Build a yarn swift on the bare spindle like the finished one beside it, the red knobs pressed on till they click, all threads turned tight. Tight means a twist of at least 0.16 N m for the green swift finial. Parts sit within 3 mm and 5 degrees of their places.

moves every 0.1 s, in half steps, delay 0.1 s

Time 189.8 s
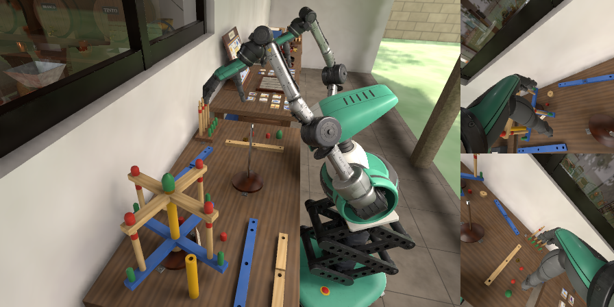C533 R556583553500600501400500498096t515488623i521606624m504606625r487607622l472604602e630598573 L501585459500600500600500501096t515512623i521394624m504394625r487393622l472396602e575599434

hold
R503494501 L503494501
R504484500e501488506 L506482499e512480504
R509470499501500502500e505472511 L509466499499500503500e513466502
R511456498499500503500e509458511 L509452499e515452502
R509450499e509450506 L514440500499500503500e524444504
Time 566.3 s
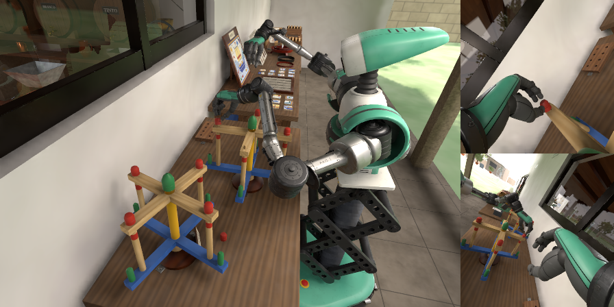C533 R532585566487588454453453425038t515520624i524574625m506573625r490540566l478539560e620594604 L497615491460591509568536436015t515468625i524439625m507438625r490460566l479461559e546614393

L501496494513500502500
L501496494513500502500
L503496493513500502500
L501494494513500502500
L501496494511500503500
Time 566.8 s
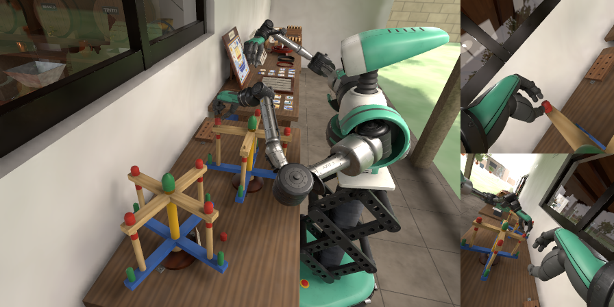C533 R533585566487588454453453425038t515520624i524574625m506573625r490540566l478539560e620594604 L497614490459589521568545442015t515468625i524439625m507438625r490460566l479461559e548617389

hold
hold
hold
L498492504494500494500t500502500i500498500m500498500
L494486506485500488500t500503500i500497500m500497500
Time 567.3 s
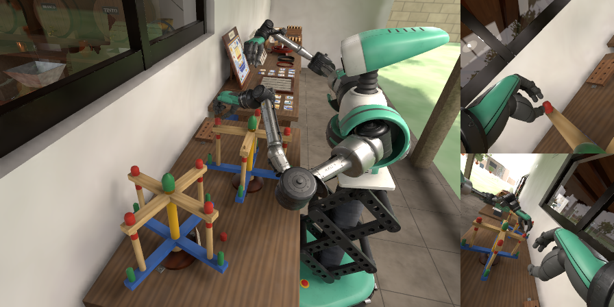C533 R533585566487588454453453425038t515520624i524574625m506573625r490540566l478539560e620594604 L497614490459588523568546443015t515468625i524439625m507438625r490460566l479461559e549617389

L492488510476500480500t500508500i500492500m500492500
L490498514468502471500t500502500i500498500m500498500
L488502519463502467500t500506500i500494500m500494500
L488502519460504466500t500502500i500498500m500499500
L487502517460504466500t500506500i500495500m500495500
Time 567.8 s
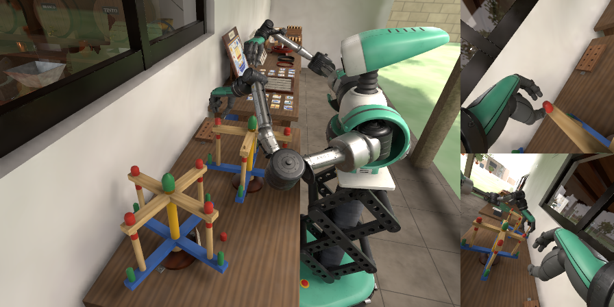C533 R532585566487588454453453425038t515520624i524574625m506573625r490540566l478539560e620594604 L495613492480598499574514434027t515474625i524432625m507432625r490460566l479461559e540606406

L489504516461504468500t500502500i500499500m500499500
L489504516460506470500t500504500i500497500m500496500
L489504516463506471500m500498500
L492504514469504477500
L495504508478502483500i500499500e504462552
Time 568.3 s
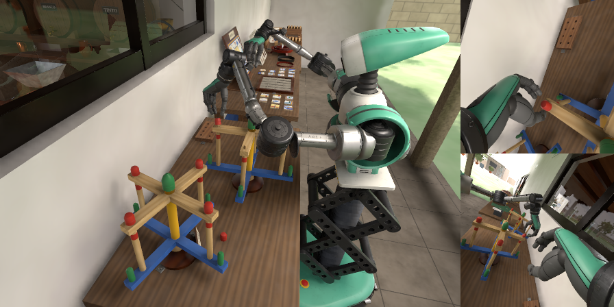C533 R532585566487588454453453425038t515520624i524574625m506573625r490540566l478539560e620594604 L493614495509592463567467434037t514479625i524428625m507427625r490460566l479461559e538595428

L497500502488502491500
hold
hold
hold
hold
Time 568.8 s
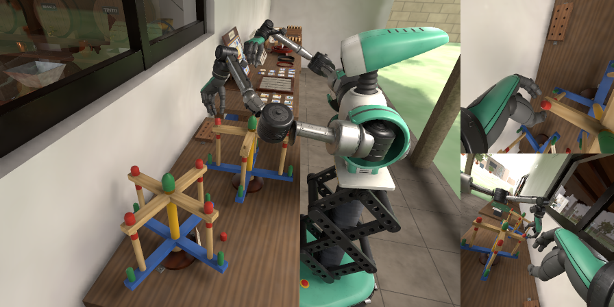C533 R533585566487588454453453425038t515520624i524574625m506573625r490540566l478539560e620594604 L493614495512590458565461435037t514479625i524427625m507427625r490460566l479461559e539592431

hold
L501514494503500501500
L503528489t501497500i500502500m499502500
L503534486t501495499i499501500
L503526489t501489498i499504499m500504499r500500498l500500499
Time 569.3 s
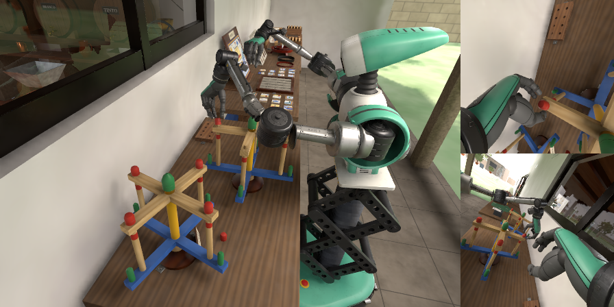C533 R532585566487588454453453425038t515520624i524574625m506573625r490540566l478539560e620594604 L493619493512590459566462435033t515476624i524428625m506429625r490460566l479461559e538595428

L503516493t500498500i500501500m500501500r500500501l500500501
Lt500493499i500504500m500503499r500500499l500500499
Lt500505501i500500501m500499501r500500501l500500501
Lt500501501m500502501
Lt500499501i500504500m500504501
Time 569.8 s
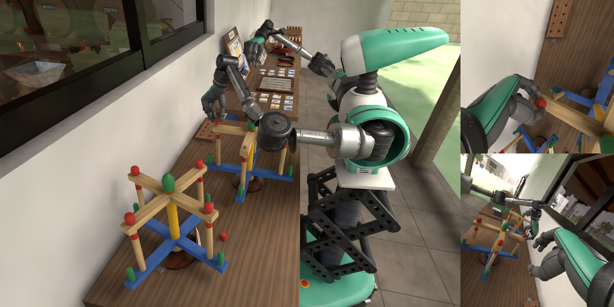C533 R533585566487588454453453425038t515520624i524574625m506573625r490540566l478539560e620594604 L493620493512590459565462435028t515474624i523431625m506430625r490460566l479461559e538596426

Li500505500m500505500
Lt500495500i500505500m500506500
Lt500496500i500505500m500505500
Lt500495499i500502500m500503499
Lt501488496i499504498m500505497r500500497l500500497
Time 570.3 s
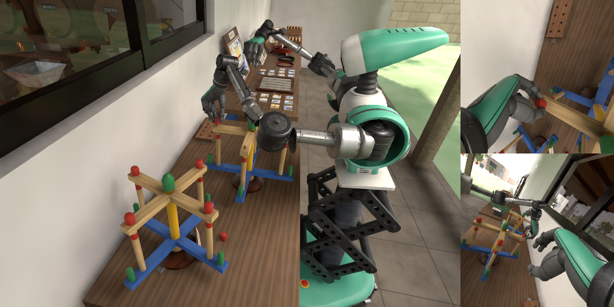C533 R533585566487588454453453425038t515520624i524574625m506573625r490540566l478539560e620594604 L493620493512590459565462435019t515470625i524437626m506437626r490460566l479461560e538596426

Lt501483494i499506497m500507496l501500497
Lt500488496i499505498m500506497r500500497
Lt500488497i499506499m500507498r500500497l501499497
Lr500500497
hold
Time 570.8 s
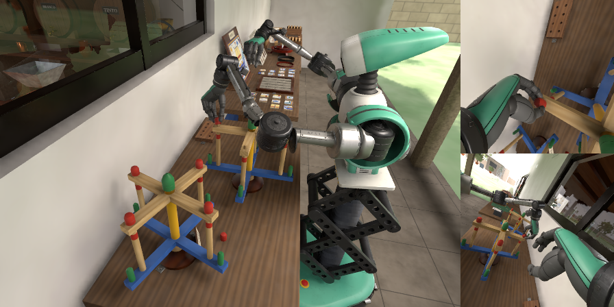C533 R533585566487588454453453425038t515520624i524574625m506573625r490540566l478539560e620594604 L493620493512590459565462435017t516468624i523437625m507437625r490460561l479460555e538596426

Lt500487496r500500497l500500498
hold
hold
L502498496510498505500m499507497r500499498l500499498
L503496493521498508500
L503496489526500507500
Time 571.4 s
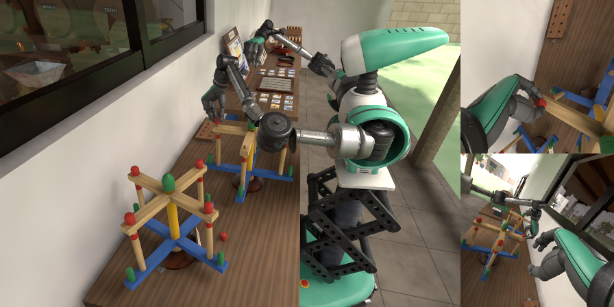C533 R532585567487588453453453425038t515520624i524574625m506573625r490540566l478539560e620594604 L494620493510592463567466434017t516468624i523437625m506437625r490460558l479459552e538598422

L503494489524500509500i500506498r499499499l500499499
L504496491524500509500
L505496492524500509500
L505498492525500506500r500499499
L504498491525500506500
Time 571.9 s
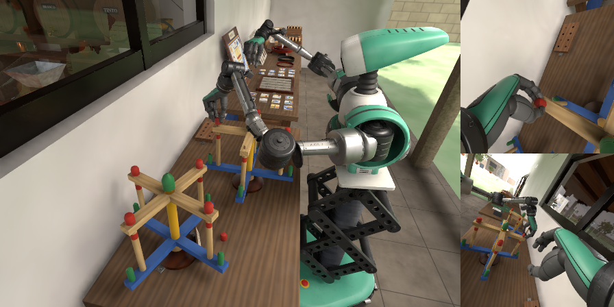C533 R532585566487588453453453425038t515520624i524574625m506573625r490540566l478539560e620594604 L494620491502599487568489428016t516468624i524438625m506437625r490458557l478458551e539605410

L504500491524500509500e514522454
L502498492524500509500e515518455
L501498494
hold
hold
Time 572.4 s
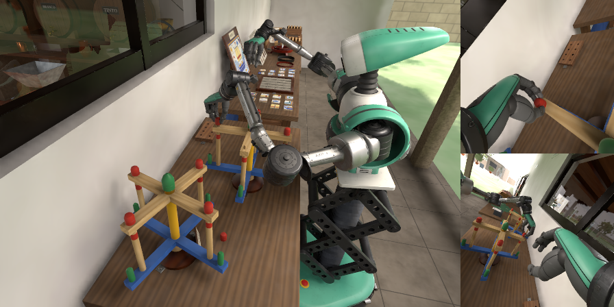C533 R533585566487588454453453425038t515520624i524574625m506573625r490540566l478539560e620594604 L495620490497600502569503427016t516468624i524438625m506437625r490458556l478458551e542609402

L500500500500500500500
hold
hold
hold
L501500502
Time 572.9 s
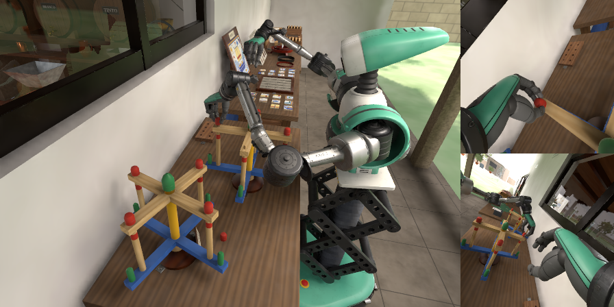C533 R533585566487588454453453425038t515520624i524574625m506573625r490540566l478539560e620594604 L495620490497600502569503427016t516468624i524438625m506437625r490458556l478458551e542609401

L501504502
L501510502
L502510499
hold
L500500500
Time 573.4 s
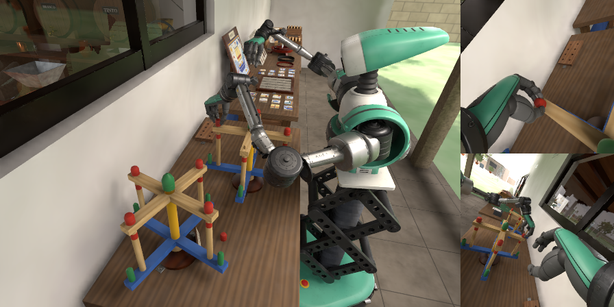C533 R532585566487588454453453425038t515520624i524574625m506573625r490540566l478539560e620594604 L495621491498600502569503427016t516468624i524438625m506437625r490458556l478458551e542610401

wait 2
Lt500490497i499504499m500506498r500499500
Lt500496499i500502499m500502499
Lt500501500i500499500m500499500r500501500
Lt500501500i500499500r500501500
Lt500502500i500498500m500498500
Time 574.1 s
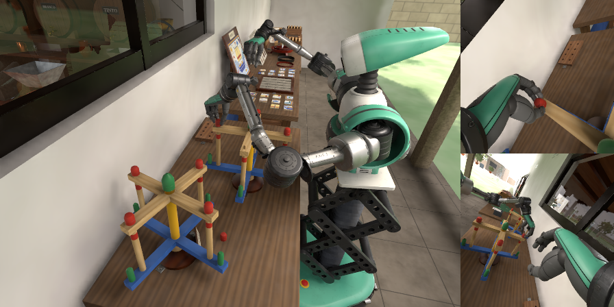C533 R532585566487588454453453425038t515520624i524574625m506573625r490540566l478539560e620594604 L495621491498600502569503427019t515470624i524437625m506435625r490458556l478458551e542610401

Lt500502500i500497500m500498500
Lt500502500m500497500
Lt500502500m500498500r500500502l500501501
L500496500t500502500i500499500r500500504l500502504
L502476499t500508500i500493500m500494500r500501503l501503504
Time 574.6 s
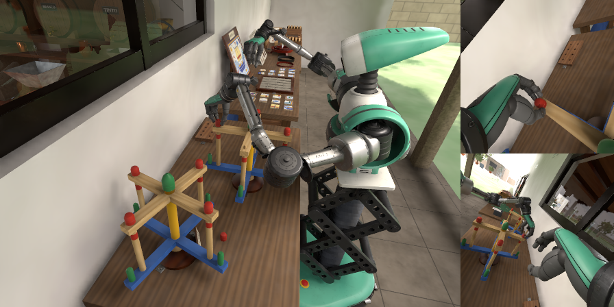C533 R532585566487588454453453425038t515520624i524574625m506573625r490540566l478539560e620594604 L495621491498600502569503427025t515473624i524434625m506432625r490458558l478459552e542610401

L501454494t500507500r500501506l501501505
L503448467502492496500m501495500
L506456435505482492500r500500504l500500503
L506476404507472489500r500500502
L507492390509468485500r500500502l500500502
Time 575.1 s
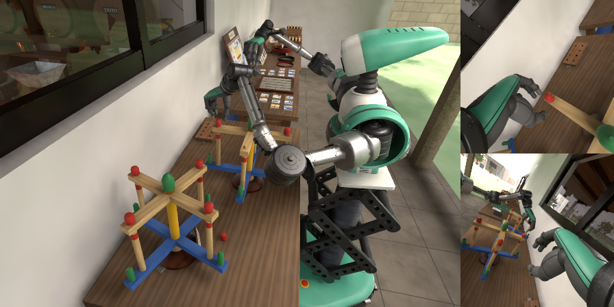C533 R533585567487588453453453425038t515520624i524574625m506573625r490540566l478539560e620594604 L496611479501600505577502436038t515479624i524427625m507426625r490459564l478461558e544607395

L508502384509466485500
L508502384510466486500e552500418
L507502387510466486500e561496417
L507502387511466488500
L509508386510464489500
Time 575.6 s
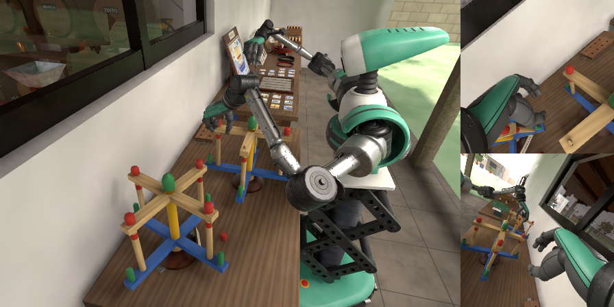C533 R532585566487588453453453425038t515520624i524574625m506573625r490540566l478539560e620594604 L498611450510598517593497462038t515479624i524427625m507426625r490459566l478461559e559607373

L509514386511464491500
L509526390509462492500
L509538393506462494500
L511554404502460496500
L510568414499460498500
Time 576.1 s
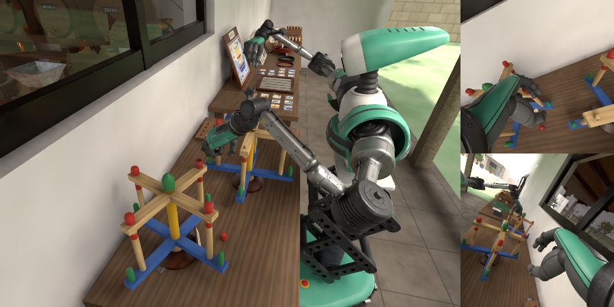C533 R533585566487588454453453425038t515520624i524574625m506573625r490540566l478539560e620594604 L500622420507596528600493500038t515480624i524427625m507426625r490459566l478461559e583601356

L509584431494462499500
L507594444491464501500
L506602461487468501500
L505606474483470499500
L503610486480472498500
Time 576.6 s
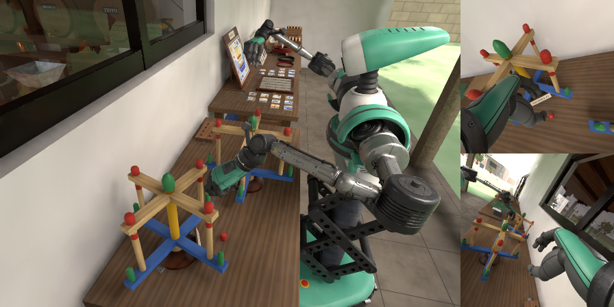C533 R533585566487588454453453425038t515520624i524574625m506573625r490540566l478539560e620594604 L502647408500598518595495530038t515480624i524427625m507426625r490459566l478461559e594595353

L502612492480474498500
L502610496480476498500
L502604499480476498500
L502586499483480496500
L502564499486486497500
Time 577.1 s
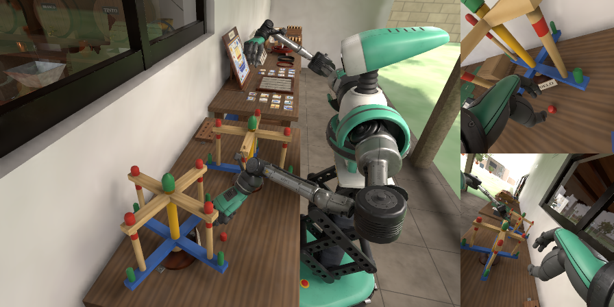C533 R532585566487588454453453425038t515520624i524574625m506573625r490540566l478539560e620594604 L502672406500600503588498548038t515480624i524427625m507426625r490459566l478461559e584608356

L500534500
L501512502
hold
hold
L501522502500498500500
L502546503t500497500i500502500m500503500e490512506
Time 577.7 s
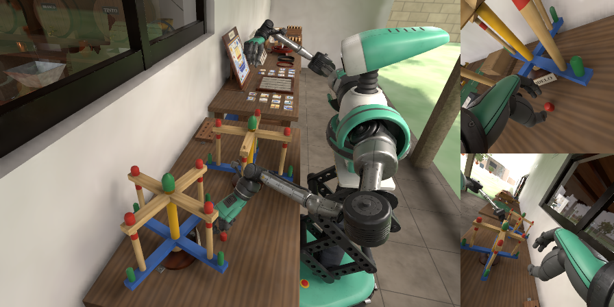C533 R533585566487588454453453425038t515520624i524574625m506573625r490540566l478539560e620594604 L503678406500600500586500551038t515480624i524427625m507426625r490459566l478461559e582612358

L502556503i499501500m500502499
L498546501t500490499i499504500m500505499r500500499l501500499
L500528500t500499500i499500500m500501500r500500501l501500500
Lt500493498i500504499m500504499r500500499l500500499
Lt500504500i501500500m500499500r500500501l500500501
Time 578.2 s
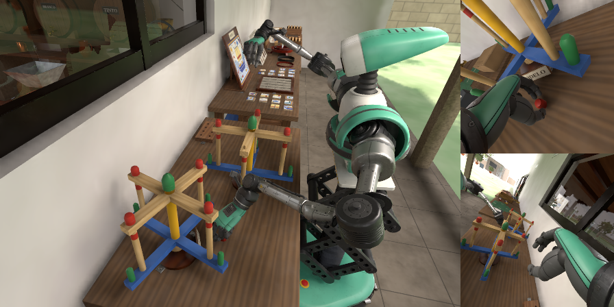C533 R532585566487588454453453425038t515520624i524574625m506573625r490540566l478539560e620594604 L503687407501600500586500551029t515474624i523429625m507430625r490460566l479461559e580615359

Lt500500501i501501500m500502500
Lt500500501i500505501m500503501
Li500509501
Lt500495500i500504500m500504500
Lt500495500i500504500m500505500
hold
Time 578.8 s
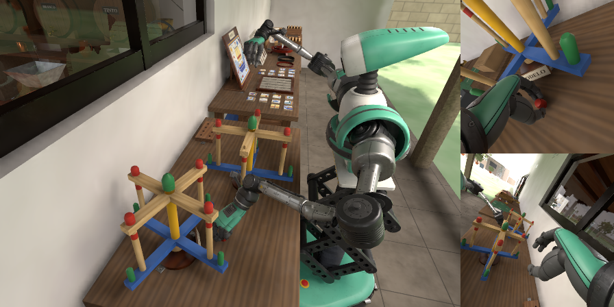C533 R532585566487588454453453425038t515520624i524574625m506573625r490540566l478539560e620594604 L503687407500600500586500551021t515471624i524437625m507435625r490459566l479461560e580615359

Lt500495498i499505499m500502499r500500499l500500499
Lt501487496i499508498m499505497r500500497l500500497
L500498500t501481493i498510497m499508496
L500488500t501488497i499506498m500505498r500500497
L500476500t501488497i499507498m500506498r500500497l501499498
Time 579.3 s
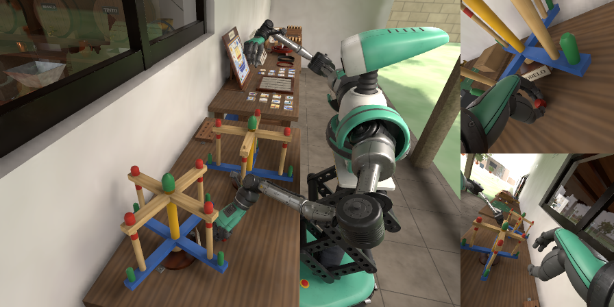C533 R532585566487588454453453425038t515520624i524574625m506573625r490540566l478539560e620594604 L503687407501600500586500551016t515469624i524439625m506436625r490460564l479461557e580615359

L500470500l501499498
L503472501r500500497l501499498
L503484501r500500497l500500498
L500494500
Lr500499497l500500498
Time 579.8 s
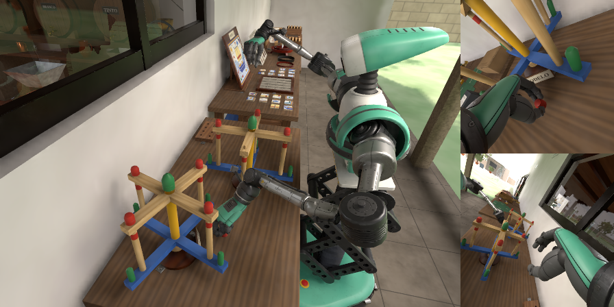C533 R533585566487588454453453425038t515520624i524574625m506573625r490540566l478539560e620594604 L503681407500600500586500551016t515469624i524439625m506436625r490460559l479460554e581613358

hold
L500494500
L497472499503504493500r499499499l500499498
L494444499504508488500
L494416499506512482500t502486496m500507498r499499499
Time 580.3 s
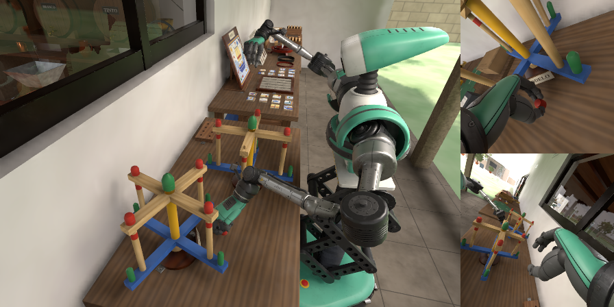C533 R532585566487588454453453425038t515520624i524574625m506573625r490540566l478539560e620594604 L502676407505600501587495549016t515469624i524439625m506436625r490458557l478459551e581611358

L493396500508516479500t501487496m500506498r500499499
L493386504510520478500m500507498
L497384511508524479500t502484495i498508497m500508497
L504388521506528482500t501486496i498507498m500507497
L508390532503532486500t502485495i498508497m499508497
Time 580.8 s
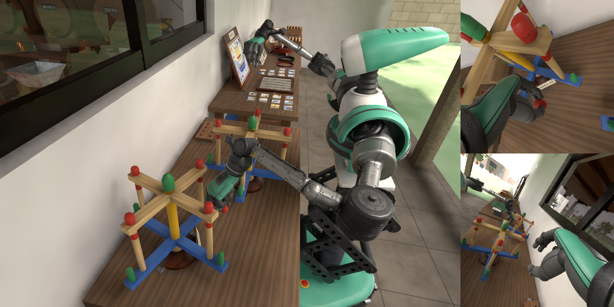C533 R532585566487588454453453425038t515520624i524574625m506573625r490540566l478539560e620594604 L502645410524597505593476528016t515469624i524439625m507437625r490457556l478459551e578607359

L515396547502538492500t502483494i499509497m499509496
L521404560503544498500t502482494e465494519
L529418574503550505500
L535430582504552510500i498509497
L539446589507550515500
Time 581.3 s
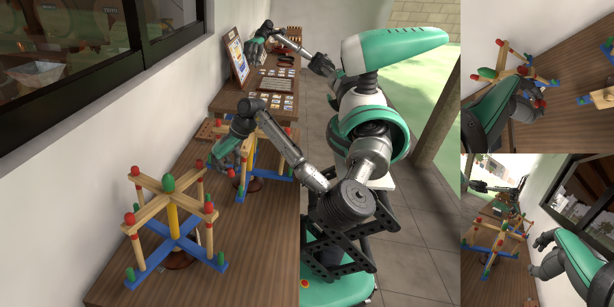C533 R533585566487588454453453425038t515520624i524574625m506573625r490540566l478539560e620594604 L508624425523597497597477491016t515469624i524440625m506437625r490457556l478459551e569607364

L542458590511550517500
L543470588512550519500
L540474583514546519500
L534482570514538515500
L525488551511528510500
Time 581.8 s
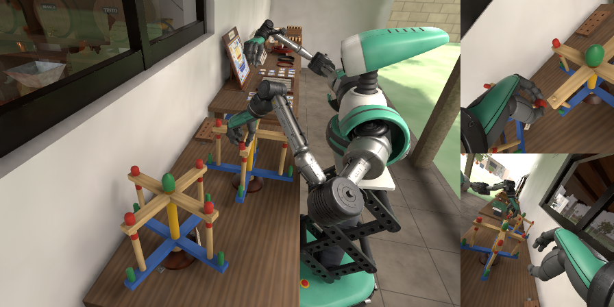C533 R533585566487588454453453425038t515520624i524574625m506573625r490540566l478539560e620594604 L518616447506600501587495451016t515469624i524440625m506437625r490457556l478459551e566608367

L512494528508516505500
Lt501488497i499506498m500506498
hold
hold
L500502500
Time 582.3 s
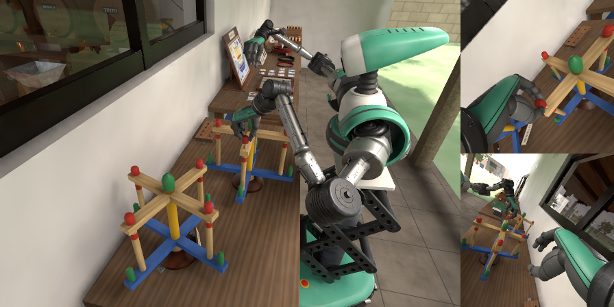C533 R532585566487588454453453425038t515520624i524574625m506573625r490540566l478539560e620594604 L519615451505600504583498444016t515469624i524440625m506437625r490457556l478459551e565608367

L501506502
L503510501
L503512501
L501512502
L500512500
